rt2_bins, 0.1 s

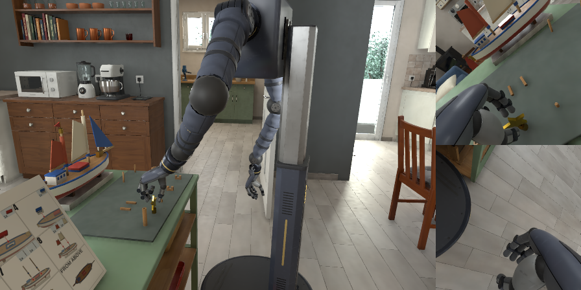R 88 -339 577, -56 -15 -81, 83 -6 -56, 31, tips 15 24 124, 21 70 125, 4 70 125, -12 70 122, -28 73 110. L 323 326 817, 5 1 -100, -97 -22 -5, 23, tips 15 -27 125, 23 -65 125, 6 -66 125, -10 -40 66, -21 -39 60. Base. Camera -230 1140 1286, 34 -90 -27, -93 -36 1

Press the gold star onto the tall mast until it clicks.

0 128 128 128 128 128 128 172 128 128 128 128 128 128 128 128 128 128 128 128 128 128 128 128 128 124 128 128 128 194 128 128 128 128 128 128 128 128 128 128 128 128 128 128 128 128 128 128
